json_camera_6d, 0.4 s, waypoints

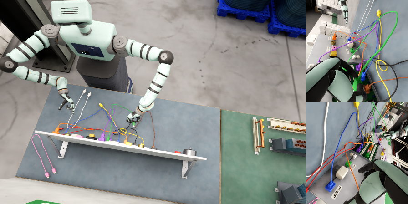R -602 62 1175, -30 95 -1, 95 30 -5, 61, tips 13 -11 103, 13 89 104, 5 36 62. L -132 143 1141, 1 77 64, 99 -11 10, 7, tips 15 -26 91, 15 -52 92, 5 -38 52. Base. Camera 1290, 6 -35 -93
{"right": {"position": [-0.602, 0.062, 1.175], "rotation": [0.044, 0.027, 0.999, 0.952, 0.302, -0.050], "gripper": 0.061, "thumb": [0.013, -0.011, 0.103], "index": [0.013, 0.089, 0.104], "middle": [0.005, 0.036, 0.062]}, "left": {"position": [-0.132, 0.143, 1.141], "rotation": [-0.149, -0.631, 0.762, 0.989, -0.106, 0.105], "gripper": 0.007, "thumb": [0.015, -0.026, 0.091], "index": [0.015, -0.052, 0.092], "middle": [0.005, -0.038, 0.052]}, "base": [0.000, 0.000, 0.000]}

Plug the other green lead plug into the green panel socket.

{"right": {"position": [-0.603, 0.062, 1.175], "rotation": [0.046, 0.027, 0.999, 0.952, 0.301, -0.052], "gripper": 0.061, "thumb": [0.013, -0.010, 0.103], "index": [0.013, 0.089, 0.104], "middle": [0.005, 0.036, 0.062]}, "left": {"position": [-0.133, 0.143, 1.141], "rotation": [-0.148, -0.631, 0.762, 0.989, -0.107, 0.104], "gripper": 0.000, "thumb": [0.016, -0.036, 0.086], "index": [0.017, -0.042, 0.087], "middle": [0.005, -0.038, 0.052]}, "base": [0.000, 0.000, 0.000]}
